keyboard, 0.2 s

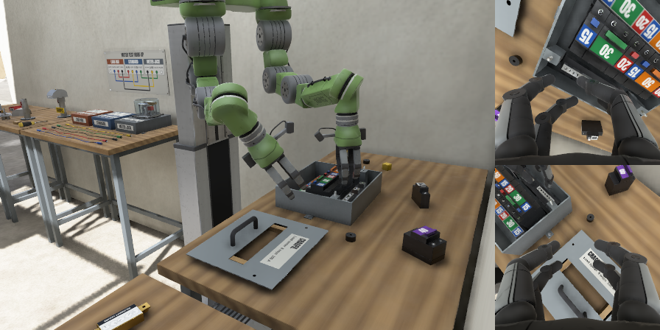R 95 333 822, 55 82 12, 22 0 -98, 51, tips 19 -34 147, 18 34 147, -18 34 147, -18 -34 147. L 277 371 969, 7 100 -3, 8 2 100, 32, tips 18 6 144, 18 -42 147, -18 -6 144, -18 42 147. Base. Camera 485, -1 32 95, 100 4 0

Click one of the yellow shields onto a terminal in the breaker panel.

L> d13 f2 w19 k1 q5 z18 thumb 0 18 2 index 0 -11 1 middle 0 -14 1 ring 0 11 0
